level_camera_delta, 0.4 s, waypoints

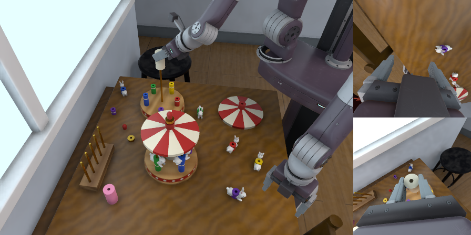R -61 561 843, -65 64 42, 55 1 83, 34. L 296 702 349, 0 100 0, -68 0 73, 94. Base. Camera 829, 0 73 68, 100 0 0

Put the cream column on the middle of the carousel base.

R499625501500500499490 L500500500500500500500 B500500500
